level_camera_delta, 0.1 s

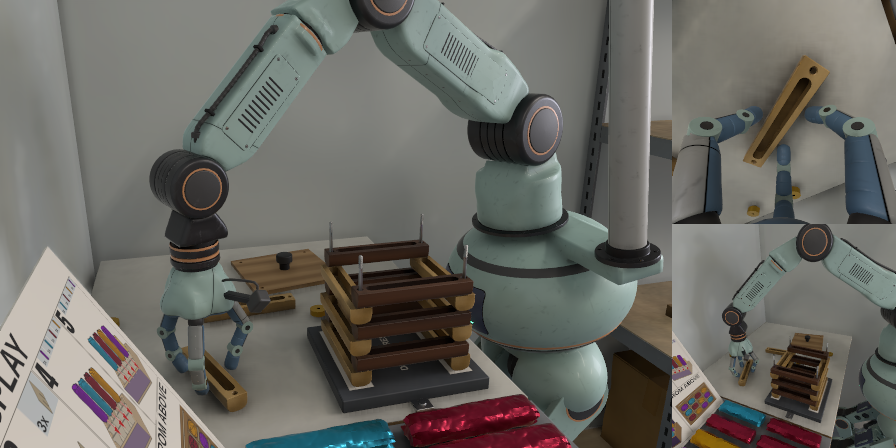R -174 418 680, 0 100 0, -82 1 -58, 55, tips 0 -36 147, 31 18 147, -31 17 146. Base. Camera 444, 0 31 95, 100 0 0

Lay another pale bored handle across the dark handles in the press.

R500503500500500500501t500500500i501500499m500500500 B500500500
